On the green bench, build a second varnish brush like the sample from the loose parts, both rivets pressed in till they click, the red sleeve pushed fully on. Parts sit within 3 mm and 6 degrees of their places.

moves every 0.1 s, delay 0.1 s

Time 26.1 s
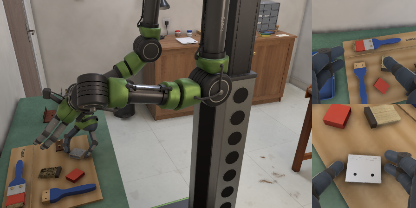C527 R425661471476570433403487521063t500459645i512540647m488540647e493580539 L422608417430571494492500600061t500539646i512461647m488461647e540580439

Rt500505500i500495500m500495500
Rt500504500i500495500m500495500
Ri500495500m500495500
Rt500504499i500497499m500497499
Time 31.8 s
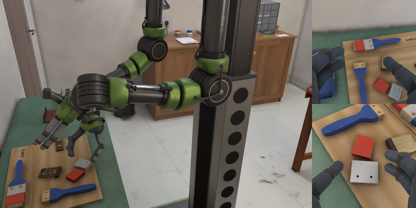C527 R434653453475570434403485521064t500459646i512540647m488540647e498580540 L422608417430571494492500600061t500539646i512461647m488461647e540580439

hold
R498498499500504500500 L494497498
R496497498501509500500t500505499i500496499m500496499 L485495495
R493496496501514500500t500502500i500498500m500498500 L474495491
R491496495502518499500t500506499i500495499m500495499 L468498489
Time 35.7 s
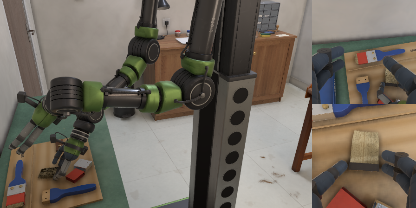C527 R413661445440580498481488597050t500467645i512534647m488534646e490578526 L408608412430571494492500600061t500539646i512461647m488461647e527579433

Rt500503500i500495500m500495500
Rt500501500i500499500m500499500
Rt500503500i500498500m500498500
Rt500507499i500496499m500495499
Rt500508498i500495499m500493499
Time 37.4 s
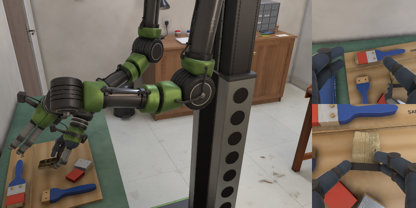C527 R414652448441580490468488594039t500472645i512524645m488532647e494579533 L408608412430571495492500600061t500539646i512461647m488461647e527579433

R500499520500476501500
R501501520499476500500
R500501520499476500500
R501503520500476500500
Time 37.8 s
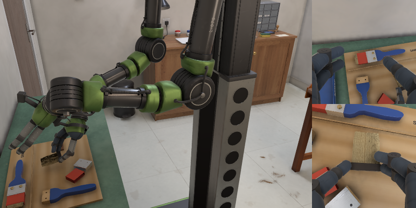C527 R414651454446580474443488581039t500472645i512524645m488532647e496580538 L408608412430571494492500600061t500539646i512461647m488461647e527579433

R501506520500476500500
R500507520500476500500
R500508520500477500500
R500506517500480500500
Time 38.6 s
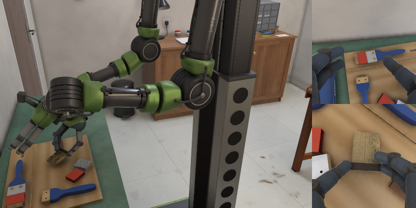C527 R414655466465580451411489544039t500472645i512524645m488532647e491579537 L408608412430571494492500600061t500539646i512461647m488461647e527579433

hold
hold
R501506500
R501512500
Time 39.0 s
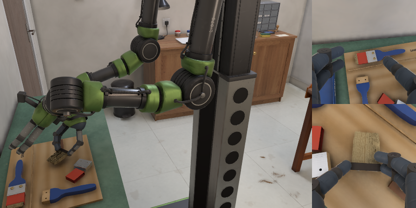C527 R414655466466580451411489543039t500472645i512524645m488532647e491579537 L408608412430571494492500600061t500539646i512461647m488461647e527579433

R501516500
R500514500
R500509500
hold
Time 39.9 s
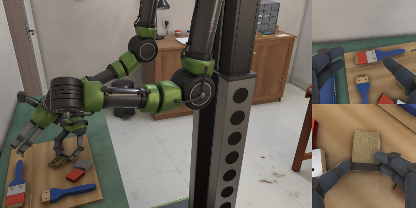C527 R414661466466580451411489543039t500472645i512524645m488532647e488579536 L408608412430571494492500600061t500539646i512461647m488461647e527579433

Rt500498500i500502500m500502500
Rt500497500i500504500m500503500
Rt500496500i500505500m500504500
Rt500492500i500511501m500506500
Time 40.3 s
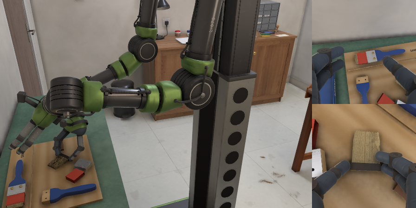C527 R414661466466580451411489543045t500469645i512526645m488535647e488579536 L408608412430571494492500600061t500539646i512461647m488461647e527579433

Ri500510501m500503500
Rm500501500
hold
hold
hold
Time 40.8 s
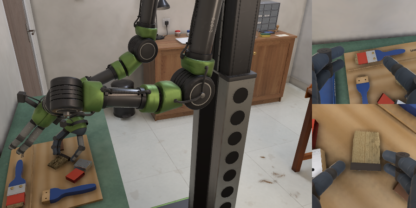C527 R414661466466580451411489543059t500462645i512537646m488539647e488579536 L408608412430571494492500600061t500539646i512461647m488461647e527579433

R501498500i500501501
R501491500
R501483501i500501500
R501477501
R501477501
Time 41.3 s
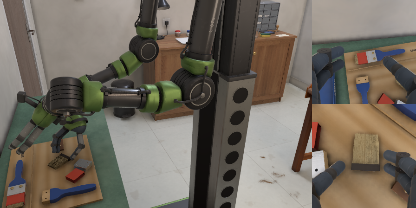C527 R414658466466580451411489544060t500462645i512538647m488539647e489579536 L408608412430571494492500600061t500539646i512461647m488461647e527579433

R501484500
R501492500
hold
hold
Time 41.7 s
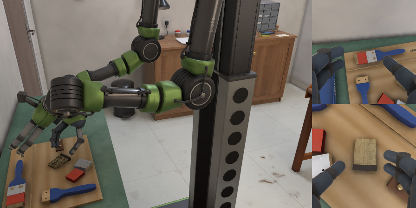C527 R414653466466580451411489543060t500462645i512538646m488539647e491580537 L408608412430571494492500600061t500539646i512461647m488461647e527579433

hold
hold
R505496491500504502500t500508500i500492500m500492499
R508493479500508503500t500512500i500488500m500488499
R513489464500512504500t500512500i500488500m500488500
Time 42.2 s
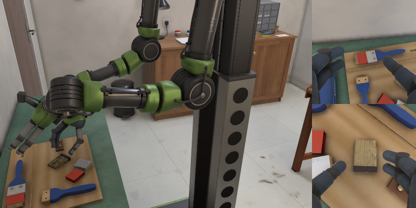C527 R415652464464580452412488545052t500465645i512535647m488535646e492580537 L408608412430571494492500600061t500539646i512461647m488461647e527579433

R515486454500515505500t500509500i500489500m500489500
R517488448500518506500t500509498i500493499m500493499
R518491446500519507500t500502500i500498500m500498500
R518498446500519507500t500507499i500494499m500495499
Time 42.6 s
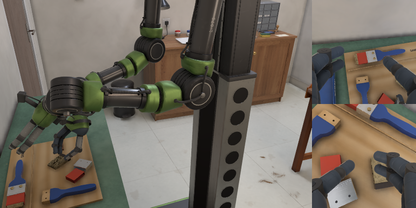C527 R419649449451578461423482561028t500478644i512523646m488523646e495580537 L408608412430571494492500600061t500539646i512461647m488461647e527579433

R518503446500518507500t500517494i500486496m500486496
R518509446500518506500t500502500i500498500m500498500
R517511448500517506500t500493503i500504502m500504502
R515511456500515505500t500489504
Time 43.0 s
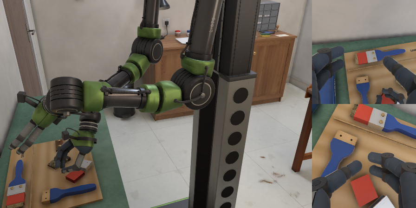C527 R424650430437573474440476576013t500486643i512516645m488516645e493579530 L408608412430571494492500600061t500539646i512461647m488461647e527579433

R512509466500511504500i500504501
R508505481500507502500m500501500
R504502492
hold
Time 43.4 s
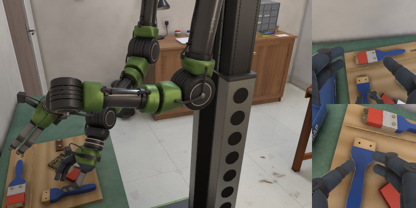C527 R427653419431570483451473583027t500478646i512521647m488521647e490576516 L408608412430571494492500600061t500539646i512461647m488461647e527579433

hold
hold
hold
hold
R501507501
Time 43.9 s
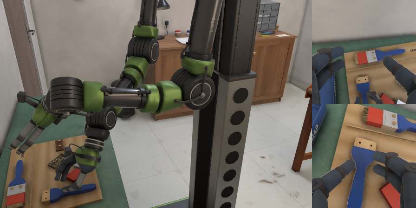C527 R428653419431571483452473583027t500478646i512522647m488521646e490576516 L408608412430571494492500600061t500539646i512461647m488461647e527579433

R501516501
R501521501
R501520501
R501513501
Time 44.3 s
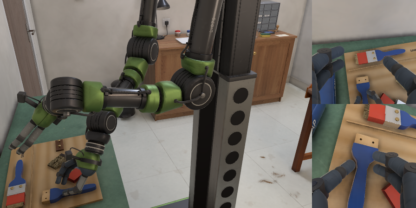C527 R428658419431571483452473583027t500478646i512522647m488521646e489575514 L408608412430571494492500600061t500539646i512461647m488461647e527579433

hold
hold
hold
Rt500504500i500495500m500496500
Rt500505500m500495500
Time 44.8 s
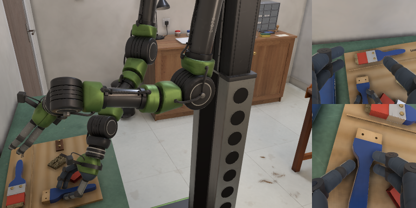C527 R428661419431570483452473583027t500478645i512522647m488521646e488574512 L408608412430571494492500600061t500539646i512461647m488461647e527579433

Rt500505500i500495500
Rt500505500i500495500m500495500
Rt500504500i500495500m500495500
Rt500502499i500498499m500498499
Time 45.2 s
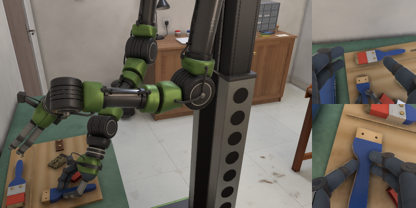C527 R428661419431571483452473583016t500483646i512516647m488516647e488574512 L408608412430571494492500600061t500539646i512461647m488461647e527579433

Rt500506497i500496498m500496498
Rt500509496i500494497m500493497
Rt500509496i500494498m500492497
Rt500508497m500491497
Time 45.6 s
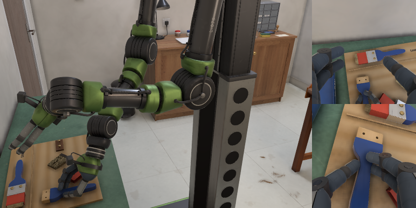C527 R428661419431571483452473583010t500486644i512511645m488515646e488574512 L408608412430571494492500600061t500539646i512461647m488461647e527579433

hold
Ri500498500m500490497
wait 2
R500488501
R500478503500499500500
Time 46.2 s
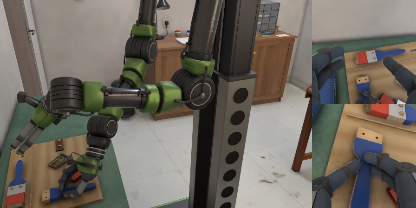C527 R428661419431570483452473583008t500487644i512509645m488515646e488574512 L408608412430571494492500600061t500539646i512461647m488461647e527579433

R499470514500496500500
R499471529500492500500i500498499m500489496
R498477545500487500500
R498483556500483500500
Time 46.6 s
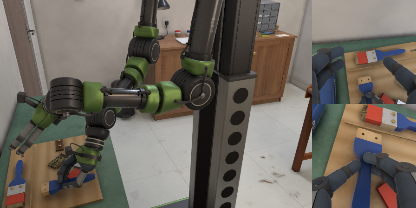C527 R427653422432571480448473581007t500487644i512508644m488515647e491577520 L408608412430571495492500600061t500539646i512461647m488461647e527579433

R497489561500481500500
R497492562500481501500
R497497562500481501500
R497501562500481501500
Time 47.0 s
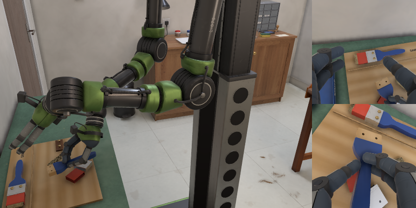C527 R427648442438571467432473568007t500487644i512507644m488515647e499580539 L408608412430571495492500600061t500539646i512461647m488461647e527579433

R497506561500481501500
R497510560500482501500
R497513559500482501500
R497515557500483500500
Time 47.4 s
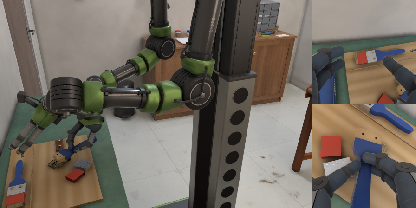C527 R426650463447571453419473551007t500487644i512507644m488515647e508580547 L408608412430571495492500600061t500539646i512461647m488461647e527579433

R498514548500485500500
R498511537501489500500
R499507522501493500500
hold
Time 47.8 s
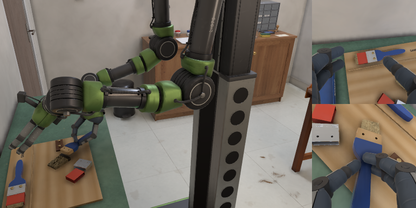C527 R425654480457570443410473536007t500487644i512507644m488515647e510580545 L408608412430571494492500600061t500539646i512461647m488461647e527579433

hold
hold
Rt500507498m500488495
hold
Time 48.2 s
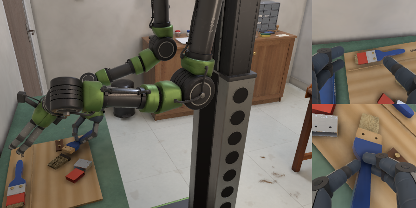C527 R425655482458571443409473533007t500487644i512507644m488515647e509580545 L408608412430571494492500600061t500539646i512461647m488461647e527579433

hold
R500499501
R499500501
hold
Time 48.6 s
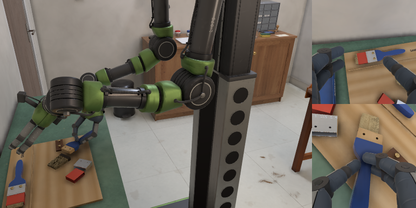C527 R425655482458571443409473533007t500487645i512506644m488515646e509580545 L408608412430571494492500600061t500539646i512461647m488461647e527579433

R500500500
hold
hold
R501505500500499501500
R502511500
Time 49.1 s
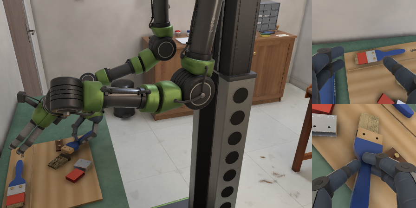C527 R424656482458571443409473533007t500487645i512506644m488515646e509580545 L408608412430571494492500600061t500539646i512461647m488461647e527579433

R502515500
R501514501500499500500
R501509501
hold
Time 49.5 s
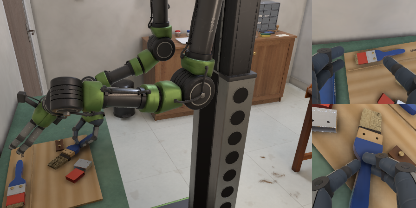C527 R425660482458570442409472532007t500487645i512506644m488515646e507580544 L408608412430571494492500600061t500539646i512461647m488461647e527579433

hold
hold
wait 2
Rt500503499m500494498
Rt500501500m500499500
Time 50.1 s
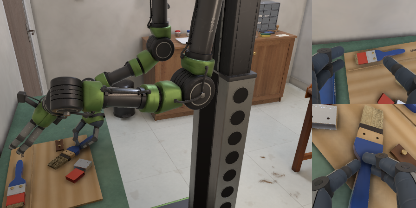C527 R425661482459570442409473531007t500487645i512506644m488515646e506580544 L408608412430571494492500600061t500539646i512461647m488461647e527579433

Rt500499500i500502500m500502500
Rt500497500i500503500m500503500
Rt500496499i500505500m500503499
Rt500494500i500510501m500505500
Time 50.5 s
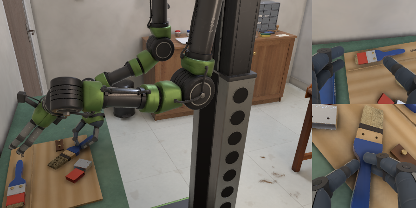C527 R425661482459570442409473531012t500484645i512508644m488518647e506580544 L408608412430571494492500600061t500539646i512461647m488461647e527579433

Rt500494500i500510502m500503500
Rt500496501i500509502
hold
Ri500503501
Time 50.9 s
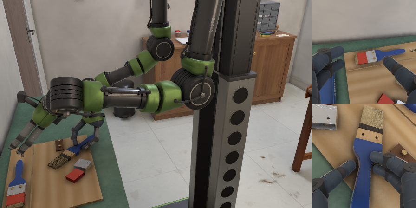C527 R425661482459570442409473531024t500478645i512519646m488521646e506580544 L408608412430571494492500600061t500539646i512461647m488461647e527579433

Rt500499500i500502501
hold
R500495500
R500487500
R501479500
R502476500
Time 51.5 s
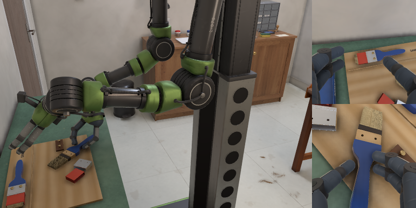C527 R424660482459570442409473531027t500477645i512521647m488521646e507580544 L408608412430571494492500600061t500539646i512461647m488461647e527579433

R501480501
hold
hold
R501499500
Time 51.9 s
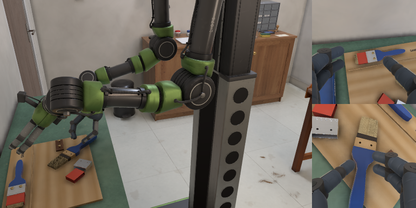C527 R425653482459570442409473531027t500477645i512521647m488521646e509580545 L408608412430571494492500600061t500539646i512461647m488461647e527579433

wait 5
R502500500
hold
hold
R503497495500500499500t500492500i500509500m500509500
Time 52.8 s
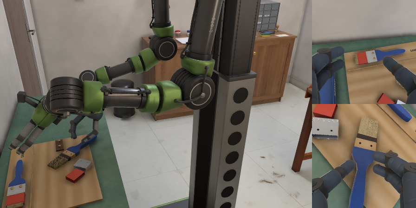C527 R425653482459570442409473531027t500477645i512521647m488521646e510580545 L408608412430571494492500600061t500539646i512461647m488461647e527579433

R504495489499499499500t500483500i500517500m500517500
R507493480499498497500t500484500i500517500m500517500
R508492473498496497500
R510492467498496496500
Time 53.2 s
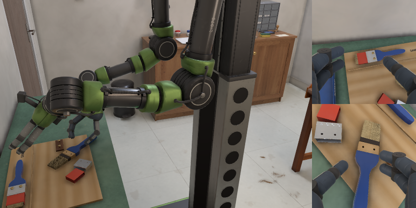C527 R426652479460571441408474531054t500464646i512535647m488535647e509580545 L408608412430571494492500600061t500539646i512461647m488461647e527579433

R511494464497495496500t500498500
R512499463497495495500
R512503464497495495500
R510506466498496495500
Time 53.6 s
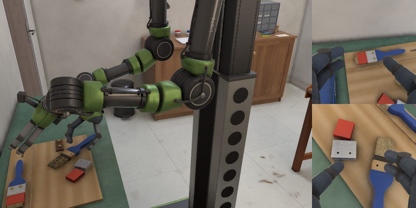C527 R429650467467571438406480526063t500459645i512539647m488539647e505580544 L408608412430571494492500600061t500539646i512461647m488461647e527579433

R509508470498497496500
R508507476498497496500
R506505482
R504503490
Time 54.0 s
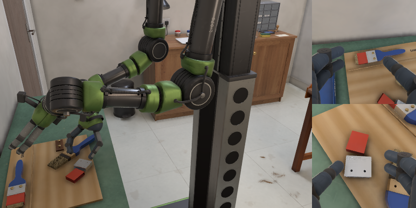C527 R433652456474571435404485523063t500459645i512539647m488539647e498580540 L408608412430571494492500600061t500539646i512461647m488461647e527579433

hold
hold
R501499501
hold
R501501501
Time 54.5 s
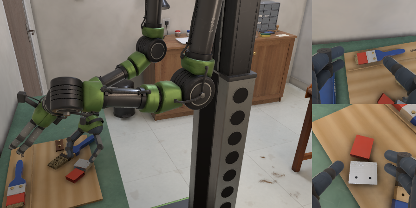C527 R433653453475571434403487522063t500459645i512539647m488539647e497580539 L408608412430571494492500600061t500539646i512461647m488461647e527579433

R501508501
R500516501
R500521501
R500520501
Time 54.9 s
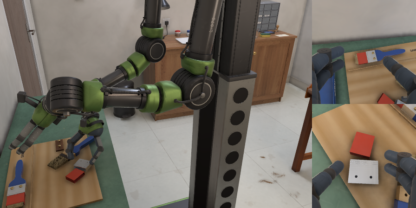C527 R433657453475571434403487522063t500459645i512539647m488539647e496580539 L408608412430571494492500600061t500539646i512461647m488461647e527579433

R501513501500499500500
R501506501
hold
hold
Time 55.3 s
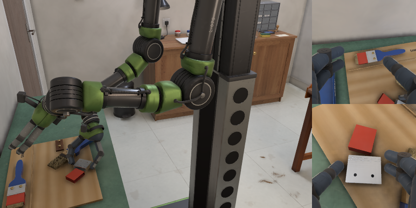C527 R433661453476571434403487521063t500459645i512539647m488539647e494580537 L408608412430571494492500600061t500539646i512461647m488461647e527579433

Rt500504500i500496500m500496500
Rt500505500i500495500m500495500
Rt500505500i500495500m500495500
Rt500505500i500495500m500495500
Rt500505500i500495500m500495500
Rt500501500i500499500m500499500
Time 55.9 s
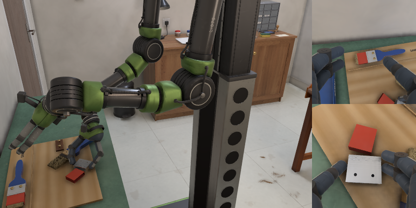C527 R433661453476571434403487521053t500465646i512534647m488534647e494580537 L408608412430571494492500600061t500539646i512461647m488461647e527579433

Rt500505499i500496499m500496499
Rt500510498i500493499m500492499
Rt500513497i500491498m500489498
hold
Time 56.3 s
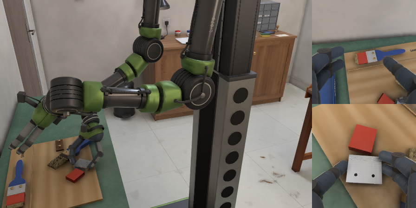C527 R433661453476571434403487521046t500468645i512529646m488533646e494580537 L408608412430571494492500600061t500539646i512461647m488461647e527579433

Rt500511498i500494499m500485498
Rt500509499i500498500m500488498
Rt500506499i500500501m500489498
Rt500503500i500503501m500490499
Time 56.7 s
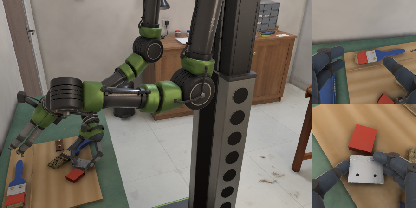C527 R433661453476571434403487521040t500471645i512522645m488534647e494580537 L408608412430571494492500600061t500539646i512461647m488461647e527579433

R501498500t500502500i500504501m500492499
R501488500t500501500i500504501m500493499
R499478500500501500500i500504501m500494499
R488471498499503500500t500501499
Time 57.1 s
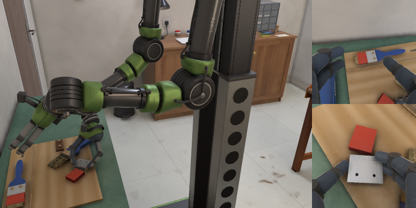C527 R433660453476571434403487521044t500469646i512525646m488534647e494580537 L408608412430571494492500600061t500539646i512461647m488461647e527579433

R474472494499506501500t500502500m500495499
R458480490499510501500t500504500i500500499m500493499
R449491488499512502500t500507499i500497499m500491499
R445503487499513502500t500508498i500496499m500490498
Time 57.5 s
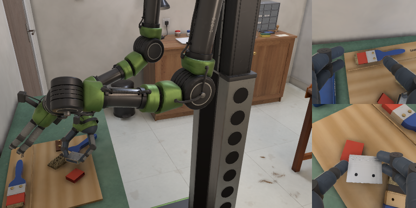C527 R426651451471570435405486527045t500468646i512528646m488533647e493580537 L408608412430571494492500600061t500539646i512461647m488461647e527579433

R446511488499512502500m500491498
R455514490499511502500t500505499i500499500m500492499
R466512493500508501500t500503500i500502501m500493499
R481508496500505501500t500502500
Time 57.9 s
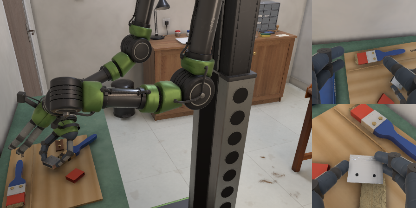C527 R407654447461569439410485541042t500470645i512524646m488534647e480577529 L408608412430571494492500600061t500539646i512461647m488461647e527579433

Ri500503500m500494499 L502499501
Rt500502500
Ri500502500m500495499
Rt500503499i500501500m500493499
